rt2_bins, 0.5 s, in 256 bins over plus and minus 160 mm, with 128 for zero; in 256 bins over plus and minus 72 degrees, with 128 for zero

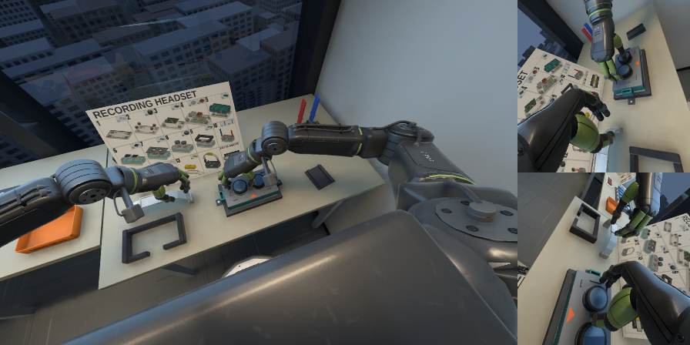R 384 -64 86, 1 -1 -100, 29 96 -1, 55, tips 15 12 124, 24 82 126, 6 82 125, -10 40 64, -22 40 58. L 388 117 133, 0 0 -100, -50 86 0, 26, tips 15 -26 124, 24 -68 125, 6 -67 125, -10 -40 66, -21 -39 60. Base. Head -20 58. Camera 88 -23 623, 50 -18 -85, -34 -94 0

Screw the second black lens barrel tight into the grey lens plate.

0 127 129 128 127 128 223 107 128 128 128 128 128 128 128 128 128 128 128 129 128 128 128 128 128 128 128 128 128 185 128 128 128 128 128 128 128 128 128 128 128 128 128 128 128 128 128 128 128 128
